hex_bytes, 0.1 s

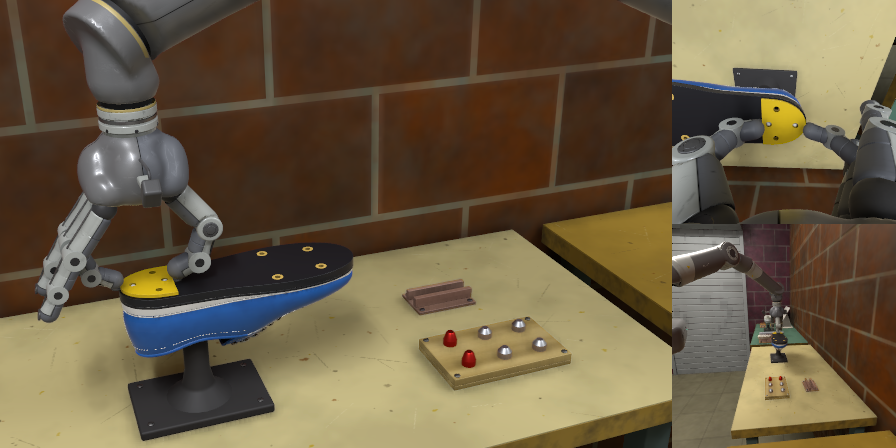R -216 452 866, 0 100 0, -94 0 -34, 48, tips 0 -37 159, 30 106 171, 0 34 161, -30 106 171. Base. Camera 626, 0 41 91, 100 1 0

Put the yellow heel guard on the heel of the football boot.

800800800800800800ABB8007F4826800800800800828828800800800800800800
